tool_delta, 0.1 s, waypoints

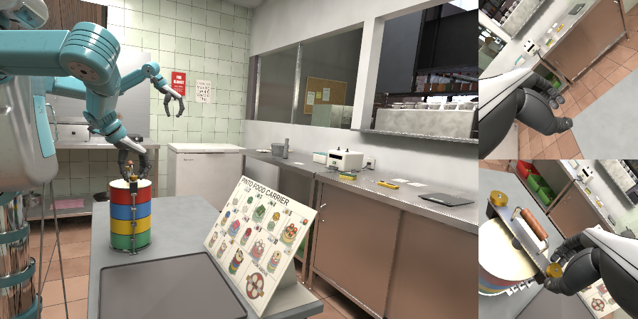R -336 223 904, -1 100 -1, 75 1 67, 30, tips 14 24 124, 24 69 125, 6 69 125. L -314 22 1357, 0 100 0, -90 0 -44, 28, tips 15 -25 125, 21 -68 126, 4 -69 125. Base. Camera 1279, 1 16 99, 100 -6 0

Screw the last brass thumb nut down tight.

R498502499499500446489t501505500i499495500m500496500 L500500500500500499501t500500500i500500500m500500500 B500500500
